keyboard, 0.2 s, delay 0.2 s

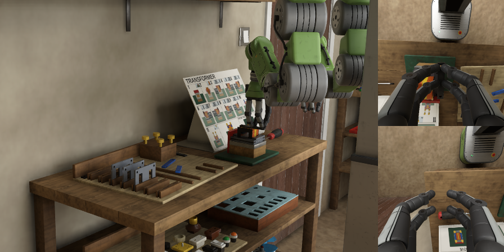R 502 400 2104, 0 100 0, -60 0 -80, 22, tips 19 -19 147, 18 19 146, -18 19 147, -18 -19 146. L 247 397 1791, 3 100 -2, -58 0 -81, 0, tips 19 7 146, 18 -9 146, -18 -10 146, -18 9 147. Base. Camera 536, 0 22 97, 100 -2 0

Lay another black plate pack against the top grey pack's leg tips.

L> f10 w1 x1
